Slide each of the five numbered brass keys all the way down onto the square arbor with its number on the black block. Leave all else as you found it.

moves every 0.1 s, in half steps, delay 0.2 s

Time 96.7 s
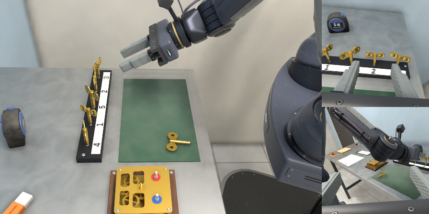C540 R564568443441507419421516559110e654510474 L482601408413549495494500600050e555514364

done
